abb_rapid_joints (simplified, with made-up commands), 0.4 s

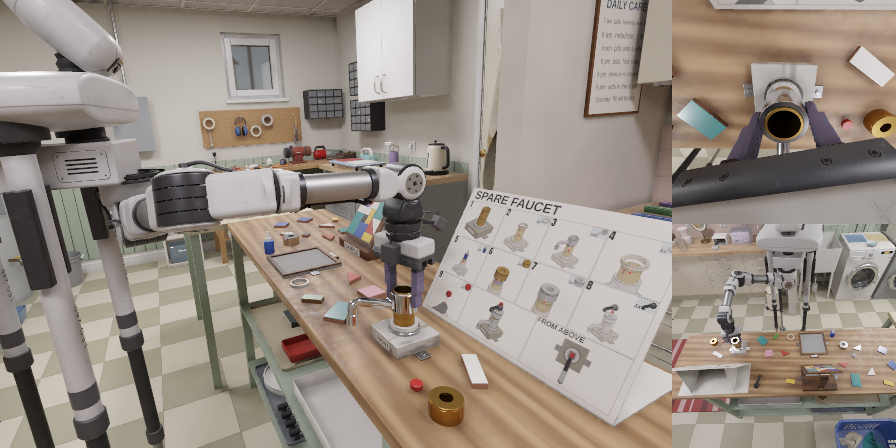R joints 71 105 -95 85 -75 87 -12, 744 -272 99, 0 -1 -100, 42 -91 1, 53. Torso joints 623. Base. Camera 465 -913 439, 22 94 -26, 97 -24 -6
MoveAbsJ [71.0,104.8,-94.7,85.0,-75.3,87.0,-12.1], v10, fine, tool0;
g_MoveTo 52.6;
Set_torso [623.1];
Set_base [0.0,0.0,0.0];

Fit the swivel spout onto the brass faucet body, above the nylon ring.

MoveAbsJ [70.8,102.5,-96.9,85.7,-77.3,84.7,-11.7], v80, fine, tool0;
g_MoveTo 42.8;
